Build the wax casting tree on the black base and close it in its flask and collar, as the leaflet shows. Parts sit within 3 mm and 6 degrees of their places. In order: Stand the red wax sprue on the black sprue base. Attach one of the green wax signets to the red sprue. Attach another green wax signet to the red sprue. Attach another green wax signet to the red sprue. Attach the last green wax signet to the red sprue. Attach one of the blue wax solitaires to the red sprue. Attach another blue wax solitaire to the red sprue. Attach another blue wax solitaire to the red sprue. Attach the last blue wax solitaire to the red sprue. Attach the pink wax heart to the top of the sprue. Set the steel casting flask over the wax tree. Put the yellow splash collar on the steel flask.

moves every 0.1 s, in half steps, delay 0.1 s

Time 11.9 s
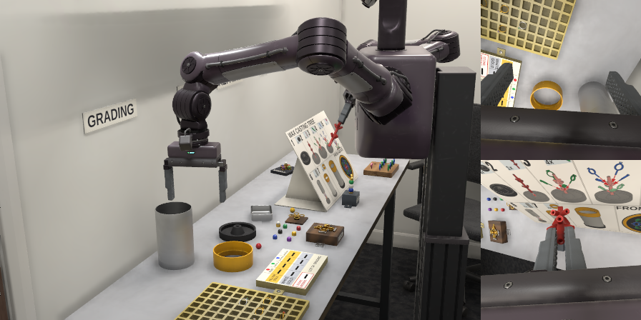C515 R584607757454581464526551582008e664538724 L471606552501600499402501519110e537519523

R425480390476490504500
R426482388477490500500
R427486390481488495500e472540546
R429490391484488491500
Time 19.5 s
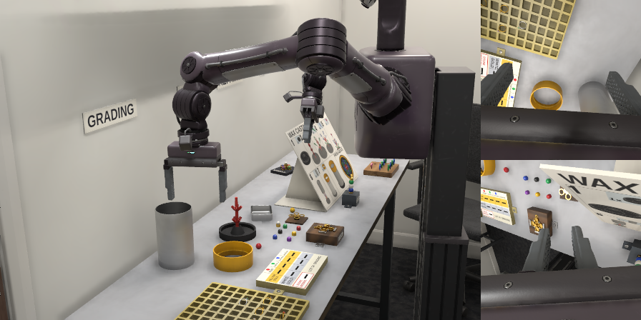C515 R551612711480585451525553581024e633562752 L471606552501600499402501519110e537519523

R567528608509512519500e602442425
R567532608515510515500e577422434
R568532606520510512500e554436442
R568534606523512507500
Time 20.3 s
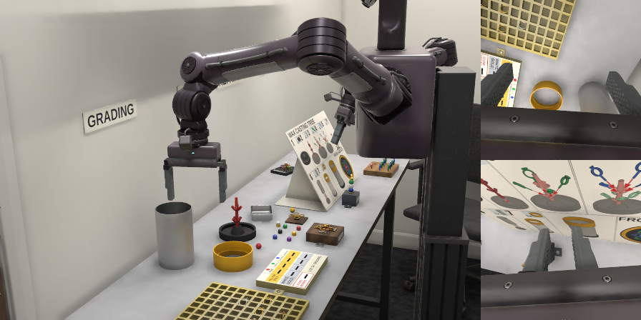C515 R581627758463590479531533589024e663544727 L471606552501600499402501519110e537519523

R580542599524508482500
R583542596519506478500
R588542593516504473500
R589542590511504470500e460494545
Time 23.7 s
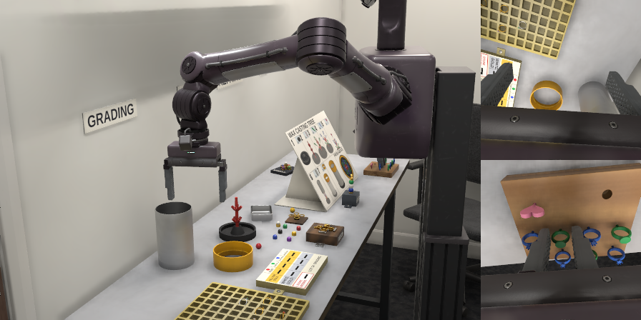C515 R637664807515599492544500590024e634548753 L471606552501600499402501519110e537519523

hold
hold
hold
R501484498
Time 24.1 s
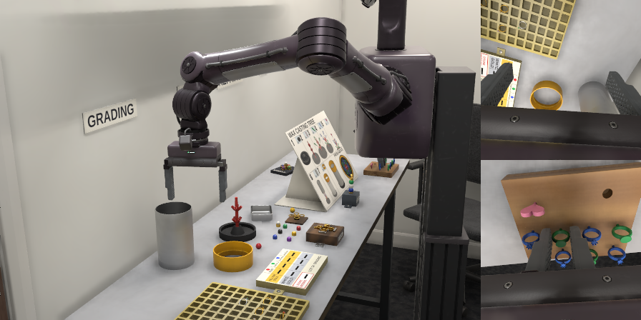C515 R637664807515599493544500590021e634548753 L471606552501600499402501519110e537519523

R501468498e512490493
R502456499e520488489
R499450496
R479438479500502506500
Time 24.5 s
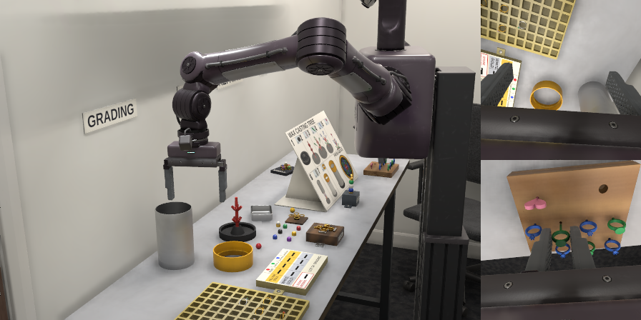C515 R637658807515599493544500590021e637546751 L471606552501600499402501519110e537519523

R459426461499502510500
R440424441498500514500
R426430423496500515500e552474454
R419438413493502519500e544472456
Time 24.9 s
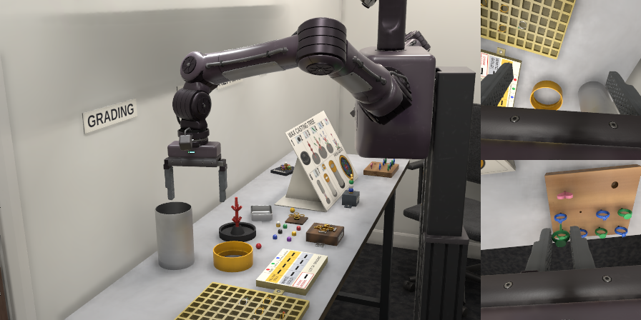C515 R629643800508599492544503590021e646538744 L471606552501600499402501519110e537519523

R416448408490504520500e534474462
R417454404488504520500e526478466
R414458401484504520500e521480471
R415462397482504518500
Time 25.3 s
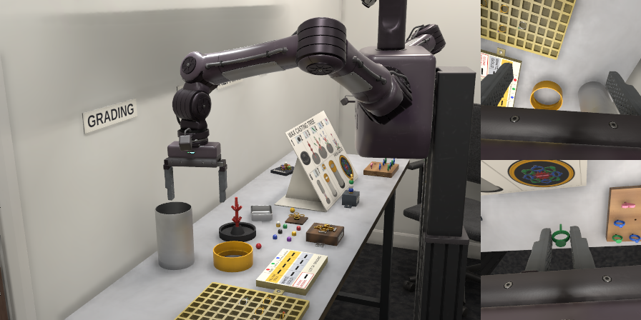C515 R610631780494599487545514588021e655532734 L471606552501600499402501519110e537519523

R415464395481504515500
R415468395479506515500
R417472396478506511500e505528505
R418474394477504506500e491514516
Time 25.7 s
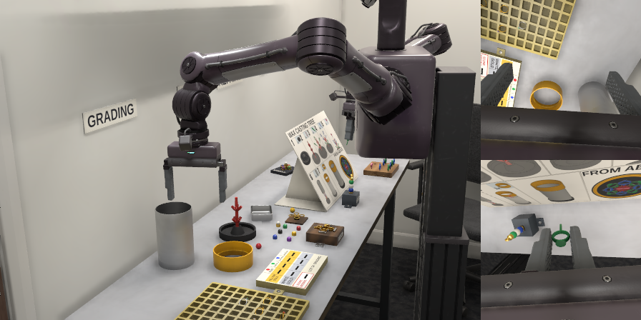C515 R591623758482595475545530584021e658533730 L471606552501600499402501519110e537519523

R420478394479504502500e478504525
R420484392481506495500e468518541
R420486392482506491500e458532555
R424488395487504488500e438534564
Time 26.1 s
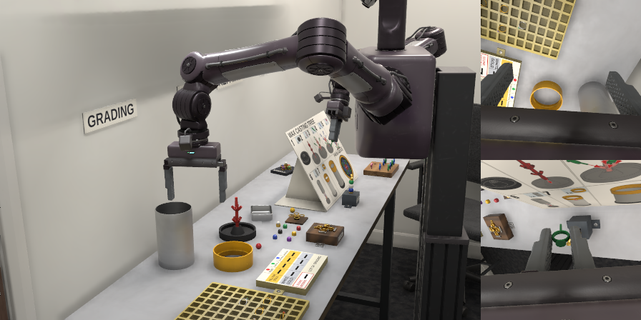C515 R573619735481590462548542577021e655536735 L471606552501600499402501519110e537519523

R425492396490504483500e414538576
R427498396495506480500e388548579
R427502398500508479500
R432506404506508479500
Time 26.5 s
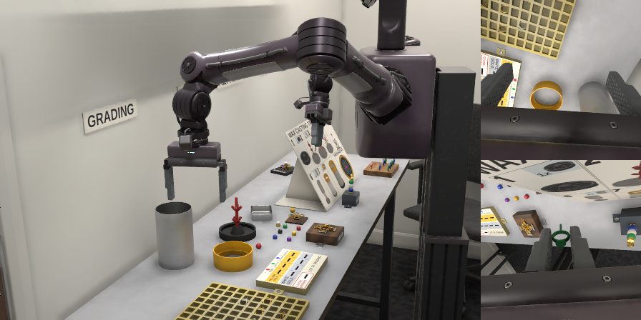C515 R556617712491589456556541572021e636545751 L471606552501600499402501519110e537519523

R435510407510508480500
R435514407516508482500e309546513
R433518404521508485500e299520485
R432522408527510491500e304488457
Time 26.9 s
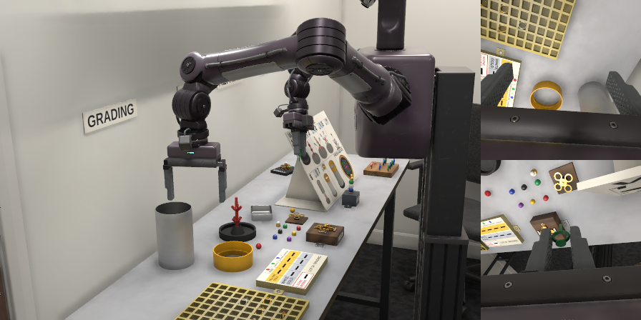C515 R540620691503593463566526571021e598556760 L471606552501600499402501519110e537519523

R432526410531510494500e312462428
R435530415534510499500e330440404
R437534420536512506500e351440381
R440536425536512512500e373446360
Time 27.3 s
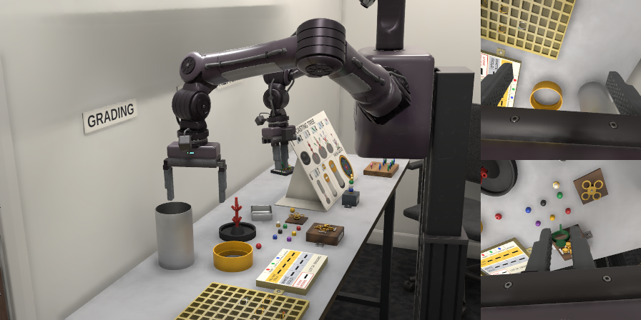C515 R525626672506599485572506569021e557549745 L471606552501600499402501519110e538519523

R439542429536510519500e393466347
R439548431537510523500e413488336
R442552434538508527500e435496326
R444556441535508531500e458512324
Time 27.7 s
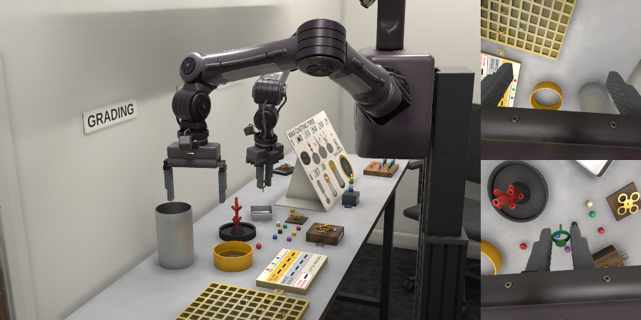C515 R510635656494599514578496563021e533541712 L471606552501600499402501519110e538519523

R451558453531506530500e481520339
R459556470526504526500e498526368
R474544489514502516500e502528418
R488530505506500508500e501524467
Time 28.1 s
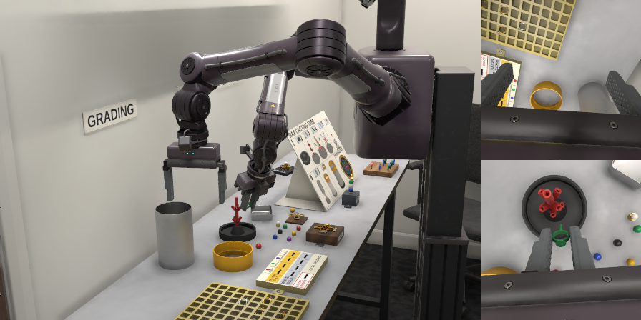C515 R498648646474589539582498558021e528544677 L471606551501600499402501519110e538519523

R497516510
R503506505
hold
hold
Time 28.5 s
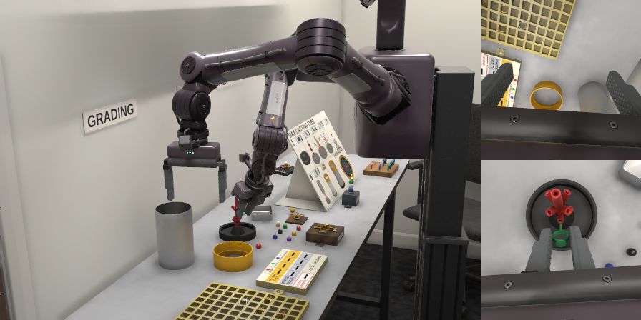C515 R495652646471587541582500558021e528546674 L471606552501600499402501519110e537519523

hold
hold
R505498504
R507498506
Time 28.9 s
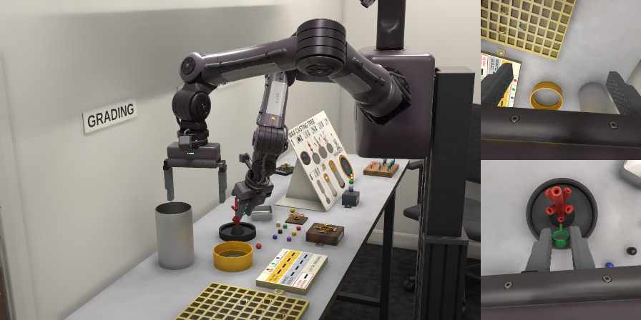C515 R496652646471587541582500558021e528546673 L471606551501600500402501519110e538519523

hold
hold
hold
R499500502501502502500
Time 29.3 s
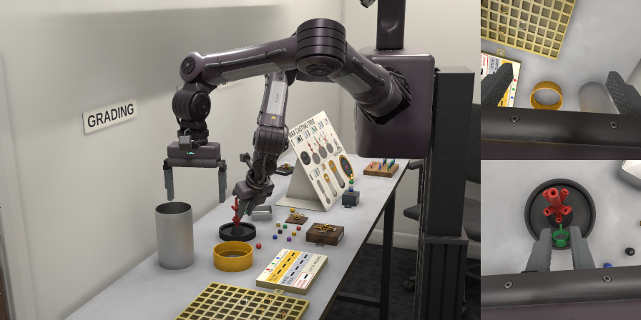C515 R496652646471587541582500558021e528546674 L471606552501600499402501519110e537519523

R497502503505502505500
R499504504505502505500
R499506504503504503500
R498508508
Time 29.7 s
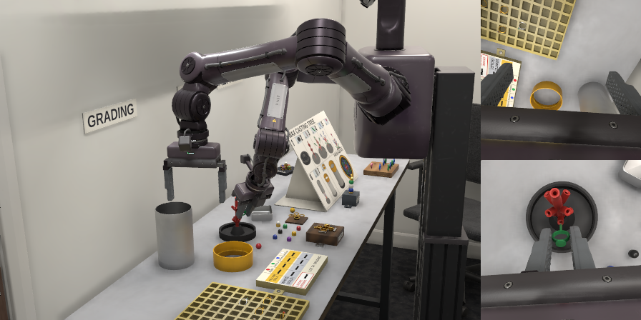C515 R495653647470585544583500556021e528547672 L471606552501600499402501519110e538519523

R497508510
R497508510
R500508508500500500507
R501504504
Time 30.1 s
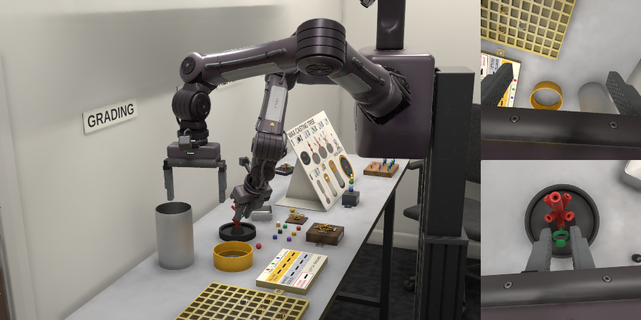C515 R494655648470584545583500556021e528549672 L471606552501600499402501519110e537519523

hold
hold
hold
hold
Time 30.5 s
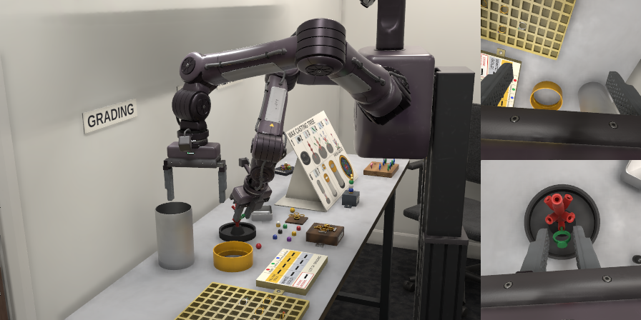C515 R494655648470584545583500556028e528549672 L471606552501600499402501519110e538519523

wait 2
R508484494
R516466486498500499500
R526452482487498494500
R532442488472494488496e501434569
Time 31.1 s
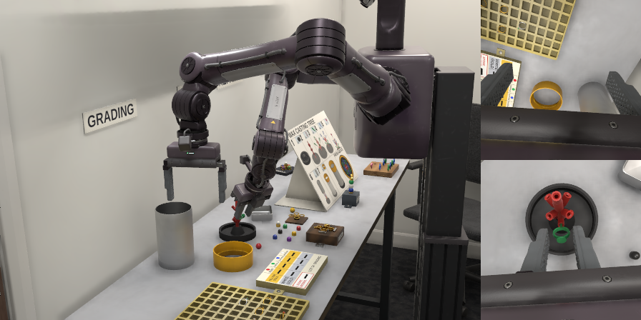C515 R495652647470585544583500556028e528547672 L471606552501600499402501519110e538519523

R541430503459492482500e511416615
R552422515450490480500e527430661
R554422528445488480500e549456686
R554426538445488482500e573480689
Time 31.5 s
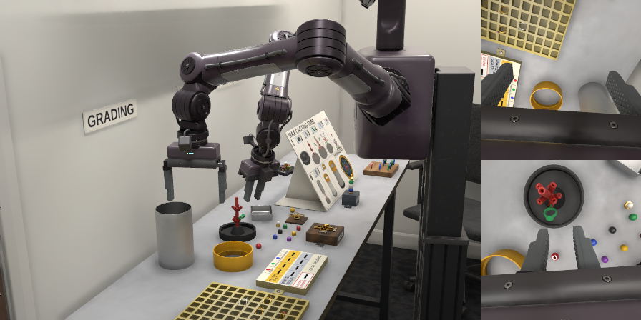C515 R504637646479596517580507559028e531532696 L471606552501600500402501519110e538519523

R554434544449488488500
R552442552452488493500
R551450556455488496500
R550456564458488501500
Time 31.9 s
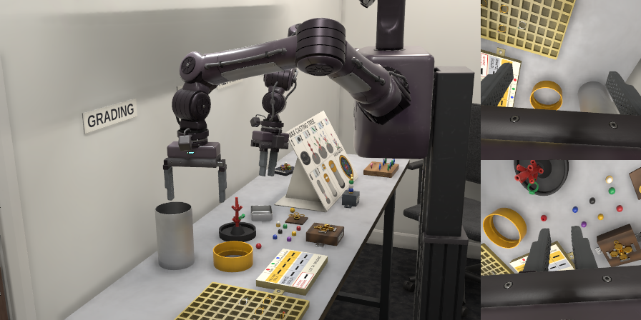C515 R514624654487598482576521561024e552531736 L471606552501600499402501519110e538519523

R552462573462490504500
R553468577466492509500
R552476581473492515500
R551482583476494518500
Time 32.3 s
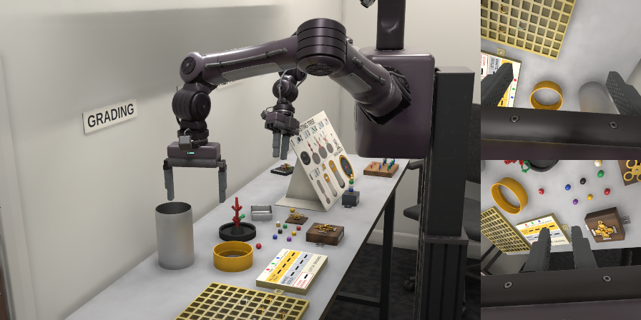C515 R524615669488587453571541558024e588543758 L471606552501600500402501519110e538519523

R553488584480496519500
R555492586485498523500
R558496595492498527500
R564502605498500531500
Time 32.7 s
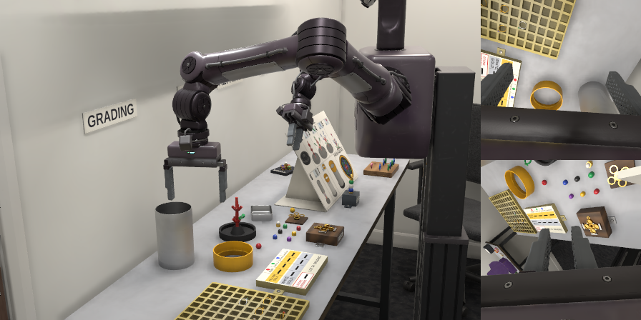C515 R537611690476574437559563551024e626560755 L471606552501600499402501519110e537519523

R567508610501502532500
R569512609505504533500e601494421
R571516609512504530500e583470426
R573520608515504527500e561462438
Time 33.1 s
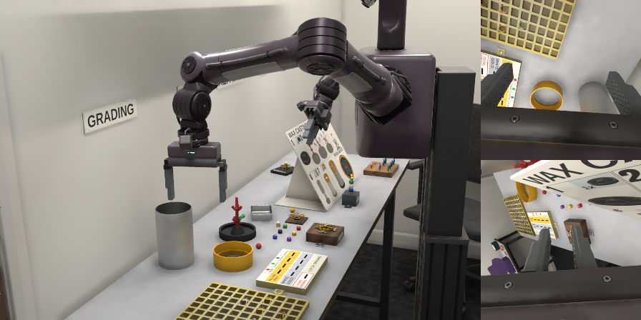C515 R552612713458566437542575551024e654566738 L471606552501600499402501519110e537519523

R574522606518504524500e544452454
R575524609521504521500e529450464
R578528605523504515500
R581530602524504511500
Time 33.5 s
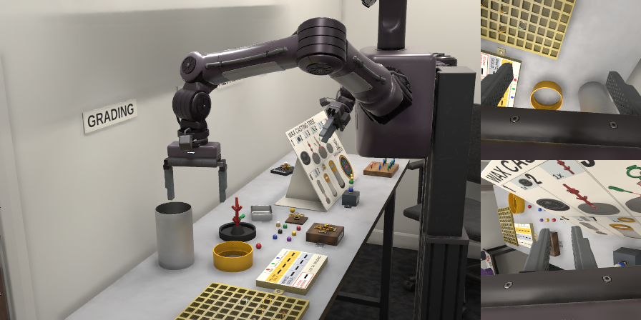C515 R568617737444564447529575560024e665556726 L471606552501600499402501519110e537519523

R584530599523504507500
R584532599525502501500e494474507
R587534597524502496500
R587536595525502492500
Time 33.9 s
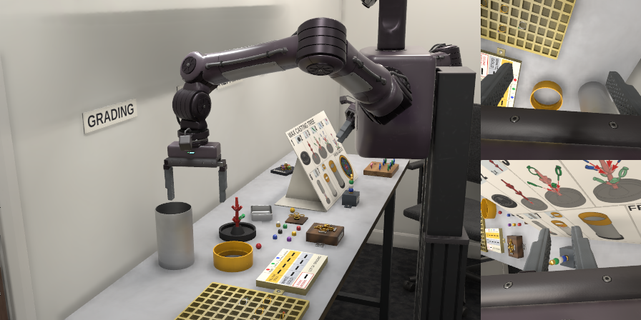C515 R584623757439568459527566570024e666549724 L471606552501600499402501519110e537519523

R589538596526502489500
R592538594527502485500
R592540593526502482500e480492528
R593540591526502482500e482502526
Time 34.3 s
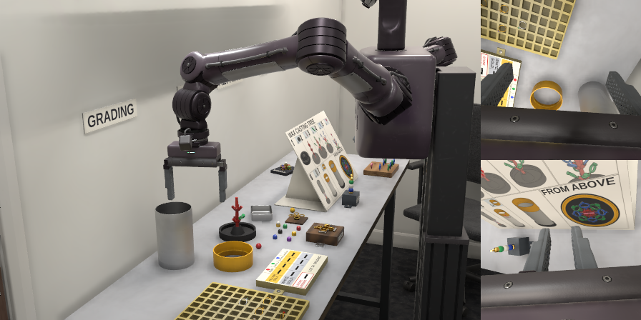C515 R604631778443578474531550581024e662542729 L471606552501600499402501519110e537519523

R593542589528504483500
R595544589528504481500
R595544589528506483500
R594544587529506485500
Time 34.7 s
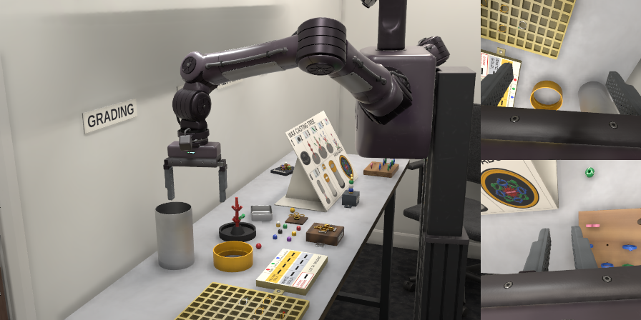C515 R627641801456589494539525589024e657544735 L471606552501600499402501519110e537519523

R584546578527504487500e483550522
R567546565522504489500
R538540544516504494500
R510534524
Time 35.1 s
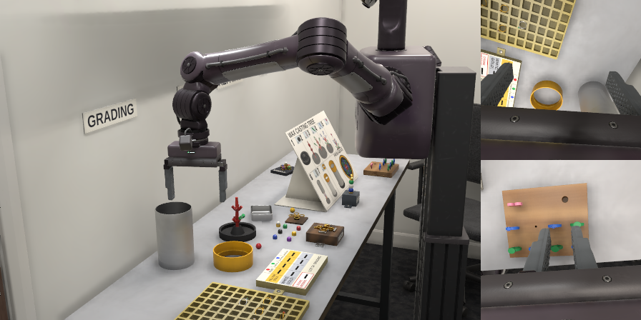C515 R646651818464593512543505590024e652553741 L471606552501600499402501519110e537519523

R498522508504502499500
R496508501
hold
R499498498500500500500
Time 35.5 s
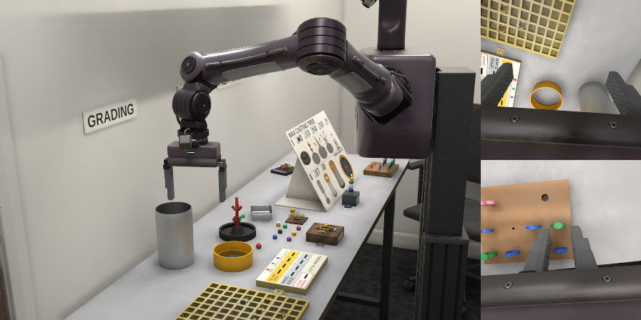C515 R647656822466593516544500590024e651557742 L471606552501600499402501519110e537519523

hold
R499504498
R495510495
R493516496
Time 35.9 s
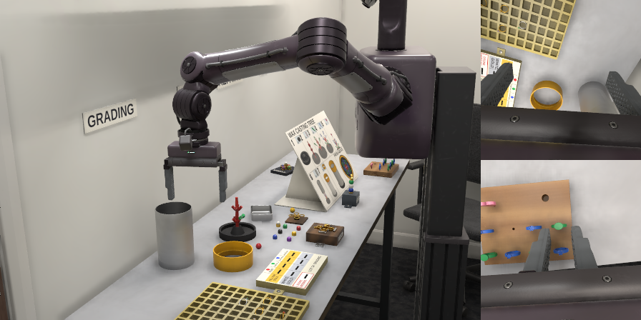C515 R647657822466593516544500590024e651557742 L471606552501600499402501519110e537519523

R492522500
R491526504501500498500
R493526504
R495516503500500500500
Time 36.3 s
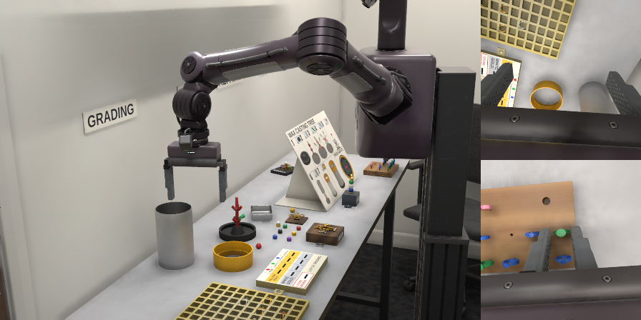C515 R645662822466593516544500590024e649560743 L471606552501600499402501519110e537519523

hold
hold
R501498496500500500496
hold
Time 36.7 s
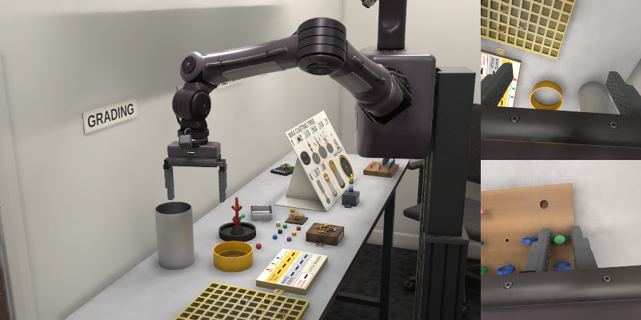C515 R644664823466593516544500590024e647562744 L471606552501600499402501519110e537519523

R501498498
hold
hold
hold
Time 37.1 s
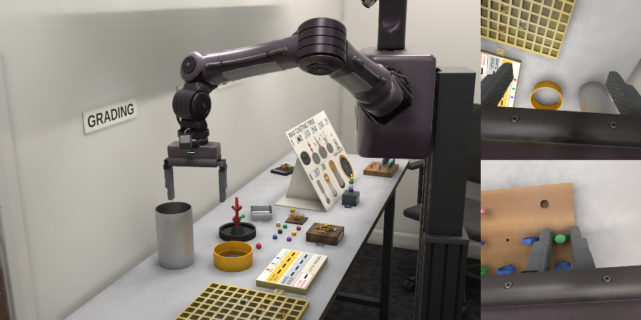C515 R644664823467593516544500590021e647562744 L471606552501600499402501519110e537519523

hold
hold
hold
R501498496
R500498494
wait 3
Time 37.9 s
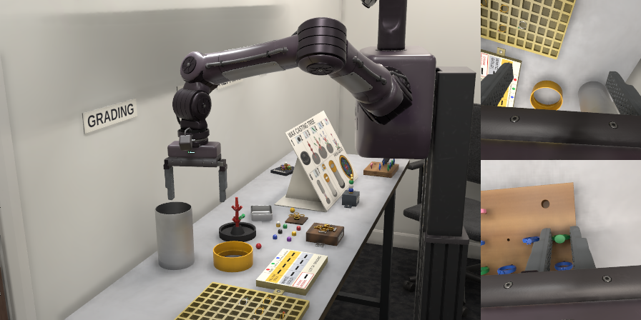C515 R644664822467593516544500590021e648562743 L471606552501600499402501519110e537519523

hold
hold
hold
R501482498
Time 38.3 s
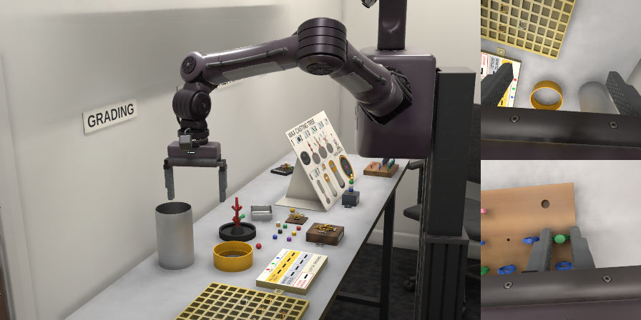C515 R644664822467593516544500590021e648562743 L471606552501600499402501519110e537519523

R501468498
R496460493499500504500
R484456489500500508500
R459450476497502518500
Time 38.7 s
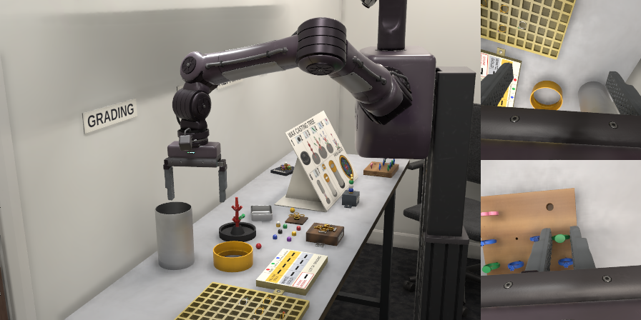C515 R643657822465592516544501590021e650558742 L471606552501600499402501519110e537519523

R430444460494502527500e540482461
R411438448493500533500e544492454
R401434439488500536500e540498455
R399432432482500534500e534500462
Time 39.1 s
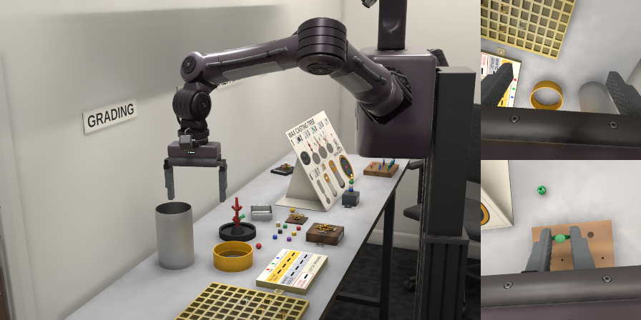C515 R627645813447584512543515589021e659554734 L471606552501600499402501519110e537519523

R401434431479500529500e526504466
R404434427476500525500
R405434423471498521500
R408434420467496515500
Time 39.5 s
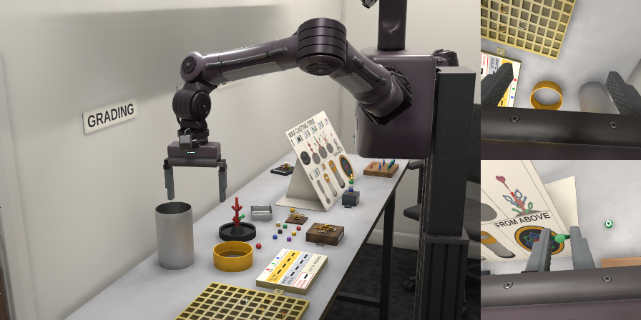C515 R605630798431573500539537585021e665554726 L471606552501600499402501519110e537519523

R411434419466494511500
R415436418465494507500e495508503
R418436415464494502500e495514509
R421436413465494498500e492512514
